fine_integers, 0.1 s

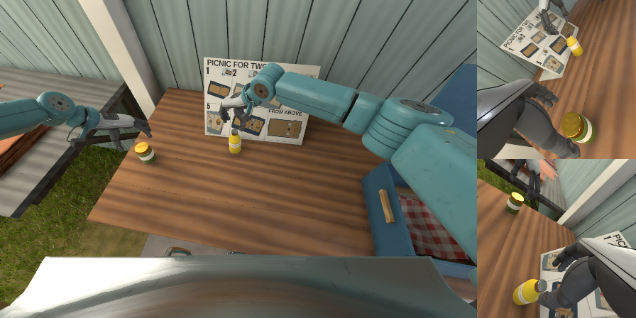R 561 17 160, 0 0 -100, 64 77 -1, 54, tips 15 12 125, 21 81 125, 4 81 126. L 513 363 122, 0 0 -100, -64 77 0, 85, tips 15 3 125, 21 -97 126, 4 -97 126. Base. Head 0 57. Camera 113 0 629, 54 0 -84, 0 -100 0
56057,1719,16035,-10730,-29505,78,5378,1489,1234,12468,2125,8131,12546,426,8092,12577,51286,36279,12185,10702,-29529,6,8485,1486,310,12459,2149,-9685,12595,365,-9667,12571,0,0,0,-8,10011

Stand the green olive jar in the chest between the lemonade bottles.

56085,1747,15483,-10736,-29539,-22,5302,1493,1374,12468,2125,7979,12547,429,7896,12575,51330,36223,11590,10712,-29540,-18,8476,1490,204,12461,2144,-9694,12594,368,-9578,12571,1,-15,0,-29,9983
